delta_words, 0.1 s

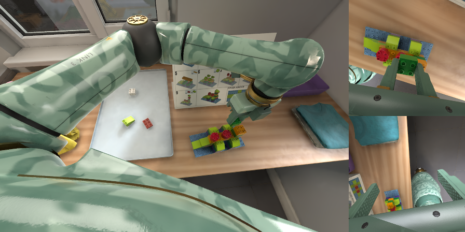R 558 151 72, 0 100 0, 24 0 -97, 110. L 208 351 182, -1 100 -1, 97 1 24, 31. Base. Camera 507, 0 87 49, 100 0 0

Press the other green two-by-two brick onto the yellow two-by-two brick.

R right 0 L right 30 down 4 near 12 cw 1 close 30 B500500500
